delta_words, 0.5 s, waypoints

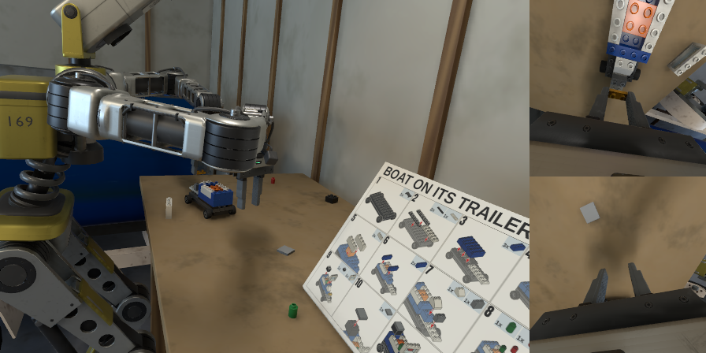R -13 316 872, 0 100 0, -71 0 -70, 37. L -173 313 1123, -11 98 16, -81 0 -58, 31. Base. Camera 419, 2 27 96, 100 -9 0

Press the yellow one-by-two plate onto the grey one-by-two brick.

R right 0 L right 1 down 17 close 10 B500500500
